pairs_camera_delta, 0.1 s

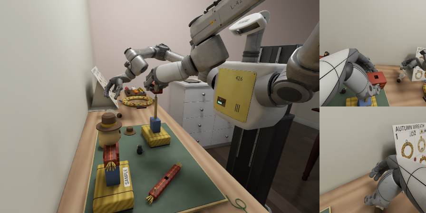R -269 -59 842, -30 94 -15, -85 -19 49, 50, tips 13 18 134, 26 84 136, 7 83 136, -11 43 71. L -13 -79 587, -30 38 88, 93 -10 36, 30, tips 15 -26 134, 26 -72 135, 7 -72 135, -11 -46 60. Base. Camera 1156, 3 -95 -31

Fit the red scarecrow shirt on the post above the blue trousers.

R: position x=+0 y=+0 z=+0 grip=+1 thumb thumb_x=+0 thumb_y=+0 thumb_z=+0 index index_x=+0 index_y=+0 index_z=+0 middle middle_x=+0 middle_y=+0 middle_z=+0 ring ring_x=+0 ring_y=+0 ring_z=+0 | L: position x=+0 y=+2 z=+2 rotation rx=-1.4 ry=-0.2 rz=+0.3 grip=-15 thumb thumb_x=-1 thumb_y=-18 thumb_z=-5 index index_x=-1 index_y=+6 index_z=-1 middle middle_x=+0 middle_y=+10 middle_z=-3 ring ring_x=+0 ring_y=+1 ring_z=+1 | base forward=+0 left=+0 turn_left=+0.0
